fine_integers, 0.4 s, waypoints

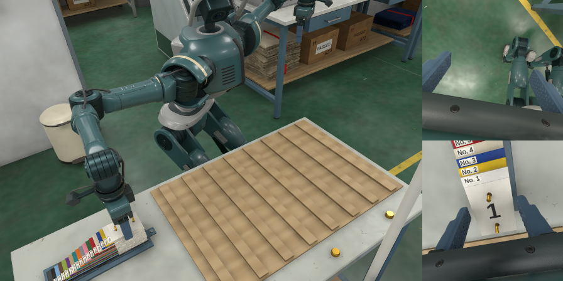R 130 -681 885, -1 -1 -100, -87 49 0, 66. L 273 359 1014, 1 1 -100, 1 -100 -1, 110. Base. Camera 609 -1002 1570, -40 66 -63, 88 48 -6
13041,-68090,88490,15749,-26980,103,6576,27340,35918,101385,-31346,-123,-81,11000,0,0,0

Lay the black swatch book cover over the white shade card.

14197,-68459,90975,15756,-26975,102,6576,27340,35918,101385,-31345,-123,-80,11000,-1,0,0
